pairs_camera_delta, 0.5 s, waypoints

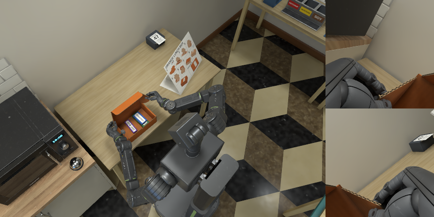R -108 -77 1724, -95 11 31, 5 -88 48, 0, tips 13 33 104, 17 44 105, 4 44 105, -11 43 101, -23 42 91. L -311 90 1637, 5 -68 73, 100 3 -4, 0, tips 14 -33 104, 18 -44 105, 3 -44 106, -10 -43 102, -23 -42 91. Base. Camera 2437, -2 -48 -87

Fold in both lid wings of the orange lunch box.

R: position x=+8 y=+67 z=+3 rotation rx=-0.3 ry=+6.9 rz=+12.0 thumb thumb_x=+1 thumb_y=+13 thumb_z=-5 index index_x=+0 index_y=-6 index_z=-2 middle middle_x=-1 middle_y=-4 middle_z=-2 ring ring_x=+0 ring_y=+0 ring_z=+1 little little_x=+0 little_y=+1 little_z=+1 | L: position x=+53 y=+29 z=+23 rotation rx=-0.1 ry=-6.8 rz=-12.8 thumb thumb_x=-1 thumb_y=-12 thumb_z=-5 index index_x=+0 index_y=+5 index_z=-3 middle middle_x=+0 middle_y=+5 middle_z=-2 ring ring_x=+0 ring_y=+1 ring_z=+0 little little_x=+0 little_y=+0 little_z=+0 | base forward=+0 left=+0 turn_left=+0.0
